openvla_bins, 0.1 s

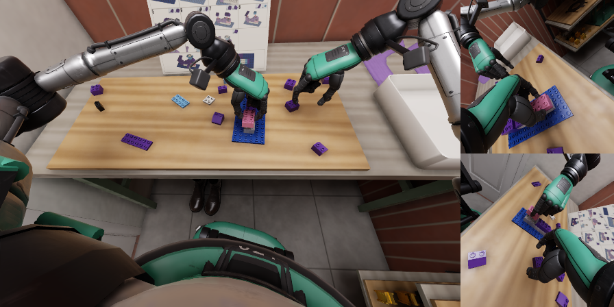R 213 -144 440, 5 48 88, -99 -9 10, 32, tips 15 14 124, 15 79 125, 6 43 74, -10 40 66, -22 39 59. L 53 -103 443, 3 49 87, -99 -10 10, 16, tips 16 -25 124, 16 -65 125, 7 -45 63, -10 -43 56, -22 -42 51. Base. Camera 419, -4 -48 -87

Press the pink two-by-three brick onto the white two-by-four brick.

128 128 128 128 128 128 83 128 128 128 128 128 128 128 128 128 128 128 128 128 128 128 128 128 129 128 128 128 1 128 128 128 128 128 128 128 128 128 128 128 128 128 128 128 128 128 128
